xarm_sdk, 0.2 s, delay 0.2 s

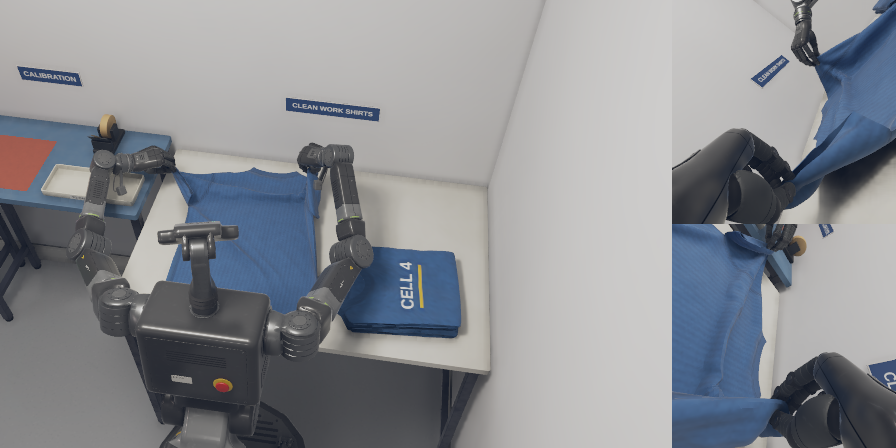R 746 -146 933, 42 -4 -91, 33 94 11, 0, tips 18 42 123, 25 56 126, 5 53 126, -13 47 121, -28 49 110. L 711 321 887, 46 -37 -81, -31 79 -53, 0, tips 17 -47 121, 21 -59 126, 4 -54 124, -12 -51 122, -28 -53 109. Base. Camera -762 -369 2444, 65 6 -76, 13 -99 4
right.set_servo_cartesian([746.4, -146.3, 933.3, 173.1, 23.8, 157.8])
right.set_gripper_position(0)
right.move_thumb(17.8, 42.3, 123.3)
right.move_index(25.3, 55.6, 125.9)
right.move_middle(5.3, 52.6, 126.5)
right.move_ring(-12.6, 47.0, 121.5)
right.move_little(-27.9, 48.8, 109.6)
left.set_servo_cartesian([710.6, 320.9, 886.9, -146.5, 14.5, -149.1])
left.set_gripper_position(0)
left.move_thumb(16.7, -47.1, 121.3)
left.move_index(21.1, -59.3, 125.9)
left.move_middle(4.0, -54.2, 123.9)
left.move_ring(-12.4, -50.8, 121.8)
left.move_little(-27.8, -52.9, 109.5)
base.move(0.0, 0.0, 0.0)

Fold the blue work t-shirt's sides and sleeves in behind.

right.set_servo_cartesian([747.2, -84.5, 913.8, 182.5, 24.5, 157.6])
right.move_thumb(18.9, 68.5, 110.1)
right.move_index(20.2, 38.5, 118.5)
right.move_middle(5.1, 41.3, 120.8)
right.move_little(-27.8, 49.2, 109.6)
left.set_servo_cartesian([710.5, 321.1, 887.2, -146.5, 14.5, -149.1])
left.move_thumb(18.2, -68.0, 110.3)
left.move_index(19.9, -40.3, 117.9)
left.move_middle(4.4, -48.6, 121.1)
left.move_ring(-12.4, -50.7, 121.8)
base.move(0.1, 0.0, 0.0)
